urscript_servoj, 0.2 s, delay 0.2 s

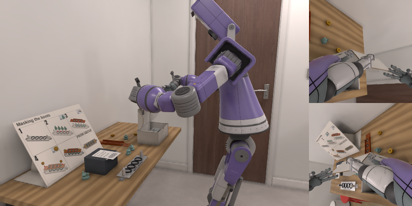R joints 30 57 -17 87 125 -81 37, 386 -225 295, -46 89 -5, 75 35 -56, 49, tips 69 87 87, 34 146 93, 6 157 98, -23 146 96. L joints 48 58 -48 101 127 -56 45, 389 95 295, -47 -88 -5, -74 36 57, 49, tips 69 -88 86, 34 -146 93, 6 -156 98, -23 -149 93. Torso joints 536. Base. Camera -20 1244 511, 33 -93 -19, -94 -33 -1
servoj([0.5298, 0.9921, -0.2960, 1.5236, 2.1847, -1.4160, 0.6541]) # right
rq_move(124) # right
set_thumb([0.069, 0.087, 0.087]) # right
set_index([0.034, 0.146, 0.093]) # right
set_middle([0.006, 0.157, 0.098]) # right
set_ring([-0.023, 0.146, 0.096]) # right
servoj([0.8311, 1.0110, -0.8398, 1.7645, 2.2211, -0.9719, 0.7797]) # left
rq_move(126) # left
set_thumb([0.069, -0.088, 0.086]) # left
set_index([0.034, -0.146, 0.093]) # left
set_middle([0.006, -0.156, 0.098]) # left
set_ring([-0.023, -0.149, 0.093]) # left
set_torso([0.536])
set_base([0.000, 0.000, 0.0000])

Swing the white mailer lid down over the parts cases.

servoj([0.6607, 1.0071, -0.4609, 1.5603, 1.9630, -1.2896, 1.0873]) # right
rq_move(125) # right
set_middle([0.006, 0.157, 0.097]) # right
set_ring([-0.023, 0.148, 0.093]) # right
servoj([1.0262, 0.9823, -1.0467, 1.7719, 1.9208, -0.8872, 1.3541]) # left
rq_move(125) # left
set_middle([0.006, -0.157, 0.097]) # left
set_ring([-0.023, -0.148, 0.094]) # left
